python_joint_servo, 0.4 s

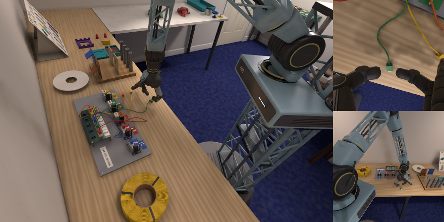R joints 1 56 -24 120 70 21 -37, 552 -193 53, 0 1 -100, 69 -73 -1, 30, tips 0 -28 158, 30 119 162, 0 26 160, -30 123 159. Torso joints 666. Base. Camera 601 589 762, -14 -68 -72, -99 7 12
arm.servo_j([0.016, 0.969, -0.414, 2.088, 1.228, 0.367, -0.651])
arm.gripper.move(0.030)
arm.move_thumb(0.000, -0.028, 0.158)
arm.move_index(0.030, 0.119, 0.162)
arm.move_middle(0.000, 0.026, 0.160)
arm.move_ring(-0.030, 0.123, 0.159)
torso.move(0.666)
base.move(0.000, 0.000, 0.000)

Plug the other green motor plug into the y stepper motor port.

arm.servo_j([0.071, 1.023, -0.365, 2.060, 1.297, 0.328, -0.661])
arm.move_index(0.030, 0.124, 0.157)
arm.move_ring(-0.030, 0.125, 0.156)
